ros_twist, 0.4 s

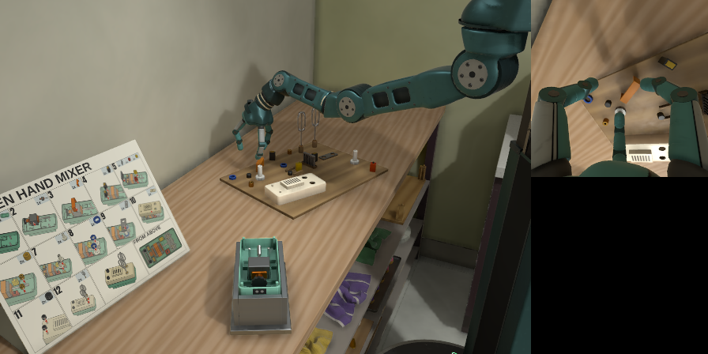R 586 -427 80, 13 -3 -99, -97 20 -13, 71, tips 0 -44 153, 38 22 152, -38 22 152. Base. Camera 511 1020 702, 2 -89 -45, -100 -2 -1

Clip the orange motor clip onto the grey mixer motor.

twist: {linear: {x: 0.001, y: 0.003, z: -0.046}, angular: {x: 0.00, y: -0.02, z: 0.00}}
gripper: {position: 0.071}
thumb: {thumb_x: 0.000, thumb_y: 0.000, thumb_z: 0.000}
index: {index_x: 0.000, index_y: 0.000, index_z: 0.000}
middle: {middle_x: 0.000, middle_y: 0.000, middle_z: 0.000}
cmd_vel: {linear: {x: 0.000, y: 0.000}, angular: {z: 0.000}}
